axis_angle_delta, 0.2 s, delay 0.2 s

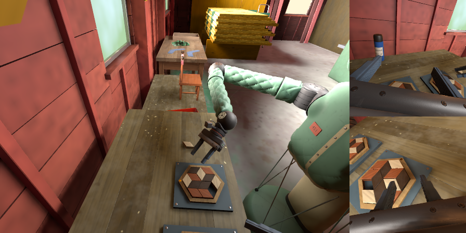R 722 55 73, 63 49 -60, 62 -79 0, 53. L 699 444 239, 85 -51 -11, -52 -84 -12, 110. Base. Camera 857 552 657, -4 -81 -59, -100 3 3

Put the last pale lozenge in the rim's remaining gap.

right position: 1.0 -5.7 -0.3; rotation: -0.02 0.06 -1.00 17.5
left position: 0.0 0.0 -0.1; rotation: 0.44 -0.90 0.07 0.1
base: 0.0 0.0 0.0
